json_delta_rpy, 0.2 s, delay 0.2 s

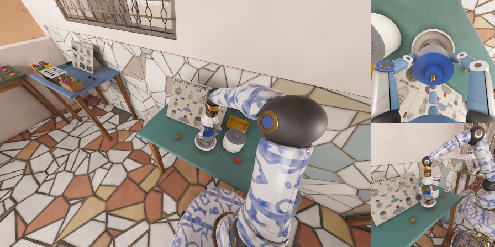R 468 203 957, 0 0 -100, -9 100 0, 71, tips 0 -44 146, 38 22 146, -38 22 146. Base. Camera 14 177 1527, 63 22 -75, 33 -94 0

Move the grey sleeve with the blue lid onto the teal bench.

{"arm": {"position": {"x": -6.1, "y": -11.4, "z": 35.3}, "rotation": {"roll": -0.6, "pitch": 0.1, "yaw": -2.4}, "grip": 0.40}}
